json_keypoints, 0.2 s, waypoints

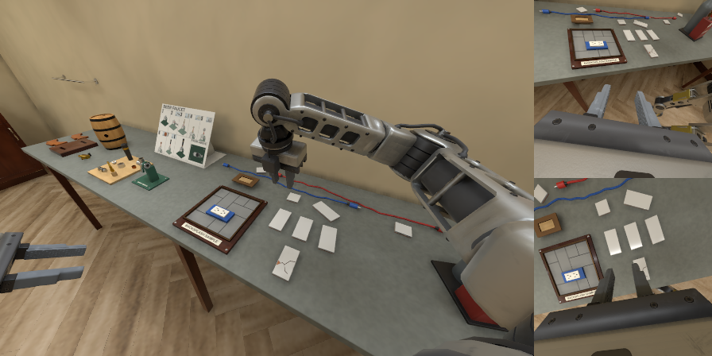R 455 -225 252, 18 -25 -95, -82 -57 0, 31. L 445 215 198, 17 -80 -57, -98 -20 0, 44. Base. Camera 122 -36 521, 76 -33 -56, -40 -92 0
{"right": {"points": [433.8, -194.7, 366.2, 476.3, -210.4, 252.1, 434.2, -239.9, 252.1]}, "left": {"points": [425.2, 311.1, 267.2, 414.0, 208.3, 198.4, 476.6, 221.4, 198.4]}, "base": [0.0, 0.0, 0.000]}

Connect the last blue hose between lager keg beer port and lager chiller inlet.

{"right": {"points": [432.5, -194.7, 366.8, 475.1, -210.3, 252.8, 433.1, -239.9, 252.7]}, "left": {"points": [424.0, 311.2, 267.7, 413.0, 208.4, 198.9, 475.5, 221.5, 199.0]}, "base": [38.6, 0.0, 0.001]}
